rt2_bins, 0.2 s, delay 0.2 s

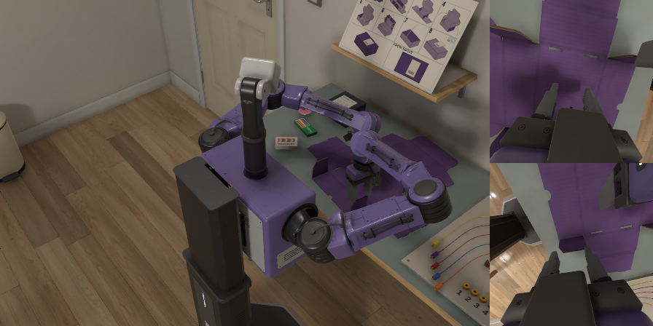R 403 -69 877, 0 0 -100, 99 -14 0, 50. L 517 -2 834, -2 -20 -98, -99 13 0, 50. Base. Camera -569 -929 2125, 40 64 -65, 82 -57 -6

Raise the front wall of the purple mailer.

0 129 126 123 128 128 130 21 129 127 120 128 128 128 12 128 128 128
